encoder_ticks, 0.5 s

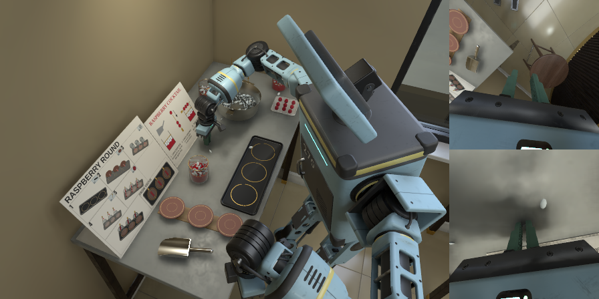R joints 86 76 -99 106 -101 68 -112, 377 -440 875, -1 0 -100, 58 81 0, 9. L joints 123 62 -89 107 105 -104 48, 415 332 1183, 0 0 -100, -1 100 0, 27. Torso joints 498. Base. Camera 529 609 1970, -15 -66 -74, -98 20 1
3025,2913,926,3256,898,2821,776,9,3444,2749,1031,3266,3245,859,2593,27,498,0,0,2048

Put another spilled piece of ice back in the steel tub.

3064,3033,970,3331,941,2889,715,8,3444,2750,1031,3267,3245,859,2593,27,498,0,0,2048
